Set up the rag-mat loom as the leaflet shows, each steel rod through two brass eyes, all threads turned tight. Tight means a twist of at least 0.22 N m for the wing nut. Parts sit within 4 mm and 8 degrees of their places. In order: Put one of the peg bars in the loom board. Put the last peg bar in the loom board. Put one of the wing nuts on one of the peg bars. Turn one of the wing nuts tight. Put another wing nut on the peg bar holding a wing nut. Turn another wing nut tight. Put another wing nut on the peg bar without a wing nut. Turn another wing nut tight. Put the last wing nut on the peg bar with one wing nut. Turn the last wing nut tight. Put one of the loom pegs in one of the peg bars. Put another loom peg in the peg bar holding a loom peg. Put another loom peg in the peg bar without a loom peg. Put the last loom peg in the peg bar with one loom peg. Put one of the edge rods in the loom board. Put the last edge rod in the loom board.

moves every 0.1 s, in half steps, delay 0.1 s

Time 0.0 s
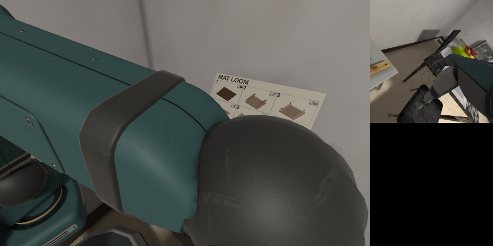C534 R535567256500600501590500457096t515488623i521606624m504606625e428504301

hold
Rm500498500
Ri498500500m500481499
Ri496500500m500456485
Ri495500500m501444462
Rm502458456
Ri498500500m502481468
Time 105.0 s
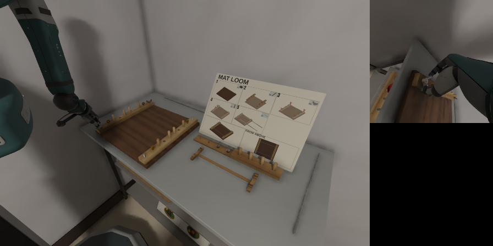C534 R388611424533592519450500587020t516521625i515569626m507544566e388473398

Rt500495500i500506500
Ri500506500m500500504
Rt499498500m500500506
Ri500501500m500500506
Rm500500504
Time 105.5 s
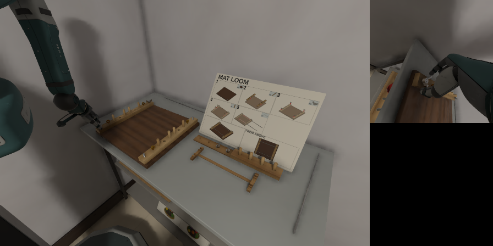C534 R388611424533592519450500587028t516517625i515576626m507544570e388473398

Rt500501500
Rm500500502
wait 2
R489498487498506508500
R480498474497512514500
R487498470496518517500
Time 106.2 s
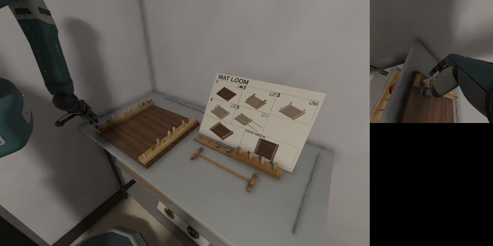C534 R387611422530594517453499588027t515518625i515576626m507544574e388473398

R502498476496522517500
R511500490493526519500
R513500507494526517500
R515498514496528517500
R517498515496528517500
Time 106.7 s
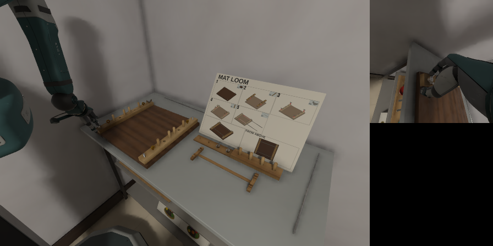C534 R387611419518598507472498596027t515518625i516575626m507544574e389472397

R520498509496528517500
R522498503496528517500
R522500495496530517500i499502500
R521500489496528516500
R517500480498518510500i499500500
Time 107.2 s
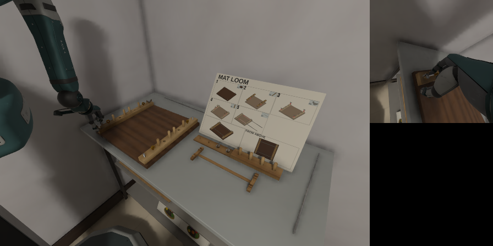C534 R391611420503600501498499600028t515518625i516577626m507544574e393471397

R511500474499508504500i499499499
R503500472i499497499
R496502474500498500500
R488502474500496500500i500494500
R483502477500494500500
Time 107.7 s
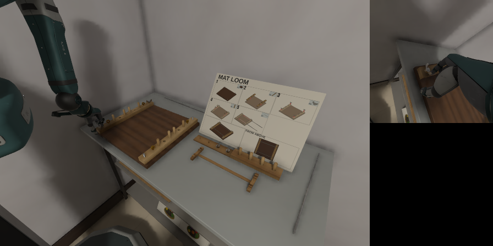C534 R392611414500600500503500600029t515518625i514580625m507544574e395471397

R479502484500492500500i501493500
R475502494500492500500i501494500
R475502502500492500500i501495500
R477502511500492500500
R481500520i502499500
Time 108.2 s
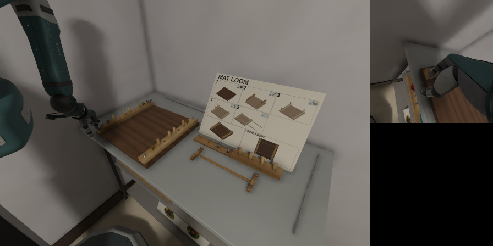C534 R387612412500600500498500600025t515518625i514572625m507544574e391472397

R487500526498496500500
R495500530i501503500
R503498530500500500500i500505500
R512500526500504500500i500506501
R519500523500506500500i500507501
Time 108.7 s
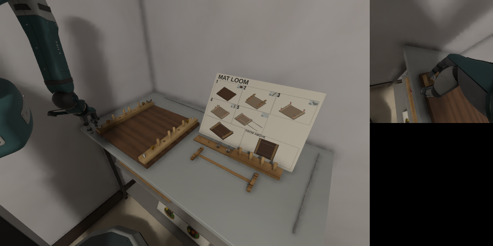C534 R385611418500600500497500600024t515518625i516570625m507544574e390471397

R523500514500506500500i499508501
R525500506500506498500
R526500496500506498500i498505500
R521500489
R517500482500504500500
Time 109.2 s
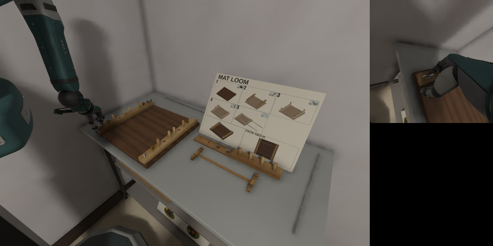C534 R391611420500600500502500600029t515518625i516579626m507544574e394471397

R512500476500504500500i499499500
R505500472i499497500
R496500474500498500500i499495500
R488502474500496500500i500493499
R483502477500494500500i500492499
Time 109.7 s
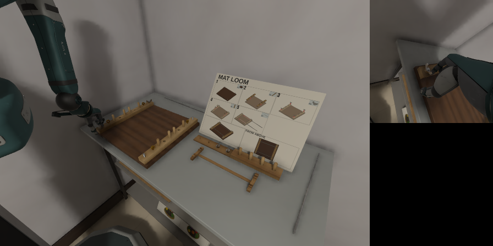C534 R392611414500600500503500600030t515518625i514582626m507544574e395471397

R479502484500494500500i501491499
R475502494500492500500
R474502504500492500500i502495500
R476500513500494500500
R481500520500494500500
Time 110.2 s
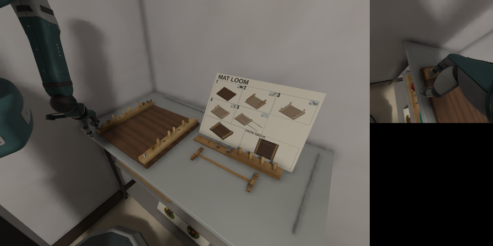C534 R387612412500600500498500600025t515518625i514572625m507544574e391472398

R487500528i501501501
R497500530i501503501
R505498530500502500500i501505501
R512498526500504500500i500506501
R519500521500506500500i499507501
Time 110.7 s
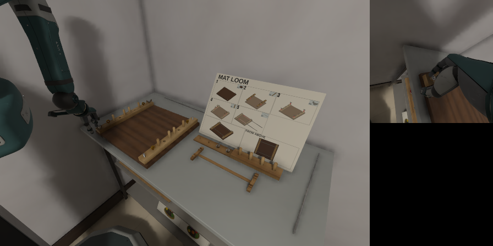C534 R385612418500600500497500600024t515518625i517570625m507544574e390471397

R524500512500506500500i499507500
R526500504500508500500i499506500
R524500496500508500500i498505500
R522500487500506500500i498503500
R517500480500504500500
